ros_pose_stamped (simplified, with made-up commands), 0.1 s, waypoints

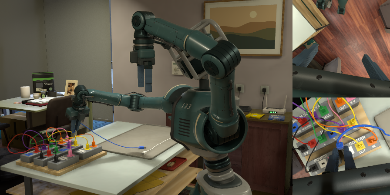R 538 -483 174, 19 -33 -92, -85 -53 1, 14. L 305 178 471, 0 0 -100, 0 100 0, 110. Base. Camera 533 1310 633, -20 -96 -17, -98 20 -1
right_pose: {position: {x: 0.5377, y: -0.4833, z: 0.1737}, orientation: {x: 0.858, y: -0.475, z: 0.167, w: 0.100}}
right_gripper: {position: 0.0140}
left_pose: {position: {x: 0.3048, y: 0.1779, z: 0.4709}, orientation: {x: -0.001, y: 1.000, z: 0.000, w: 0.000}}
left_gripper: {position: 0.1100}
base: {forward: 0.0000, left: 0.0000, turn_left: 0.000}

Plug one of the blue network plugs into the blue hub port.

right_pose: {position: {x: 0.5847, y: -0.5043, z: 0.1189}, orientation: {x: 0.878, y: -0.375, z: 0.273, w: 0.119}}
right_gripper: {position: 0.0002}
base: {forward: -0.0001, left: 0.0000, turn_left: 0.000}
